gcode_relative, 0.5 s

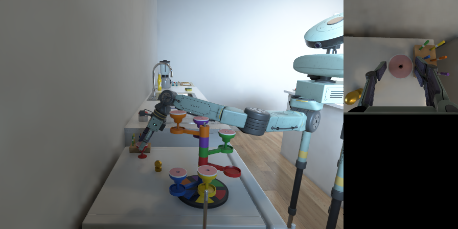R 989 49 918, 50 0 -87, 0 -100 0, 70. Base. Camera 867 972 1292, -1 -97 -25, -100 1 0

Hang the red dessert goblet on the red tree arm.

G91 G1 X0.0 Y0.1 Z-0.9 A0.0 B0.0 C0.0 S51.5
